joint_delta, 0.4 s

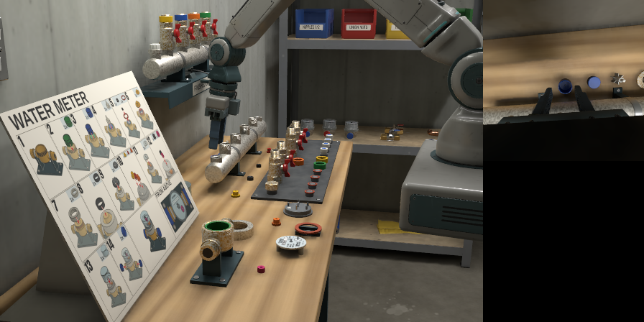R joints 4 45 -5 90 10 39 -24, 658 -65 58, 14 3 -99, 17 -99 -1, 44. Torso joints 509. Camera 54 1193 401, 38 -89 -27, -92 -39 -1

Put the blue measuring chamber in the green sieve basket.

R499511501498501489501500
